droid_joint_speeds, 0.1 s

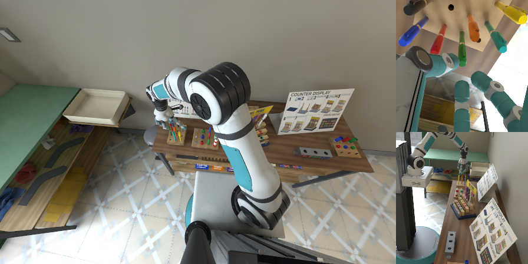R joints -48 35 94 0 51 -101, 447 425 170, 0 0 -100, -86 52 0, 22, tips 0 -19 146, 111 -36 131, 11 15 146, -11 15 147, -113 -37 129. Torso joints 693. Base. Camera 9 196 843, 51 5 -86, 10 -99 0

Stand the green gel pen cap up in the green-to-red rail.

[0.01, 0.03, 0.02, 0.00, -0.04, -0.01, 0.86, 0.000, 0.000, 0.000, 0.000, 0.000, 0.000, 0.000, 0.000, 0.000, 0.000, 0.000, 0.000, 0.000, 0.000, 0.000, 0.000, 0.000, 0.000, 0.00]
